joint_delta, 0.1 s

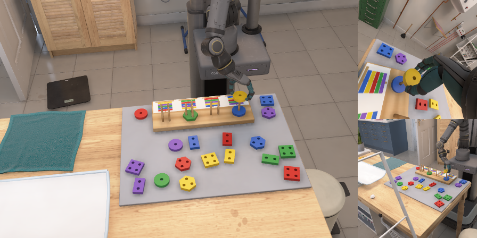R joints -25 8 -42 133 60 49 -120, 383 18 870, 0 0 -100, 51 86 0, 46, tips 13 10 104, 18 68 105, 3 68 105. Torso joints 492. Base. Camera 1427 -249 1813, -71 3 -70, 9 99 -5

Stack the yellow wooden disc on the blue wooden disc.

R509520506505533499463485t501514498i499490499m500496499 B500500500
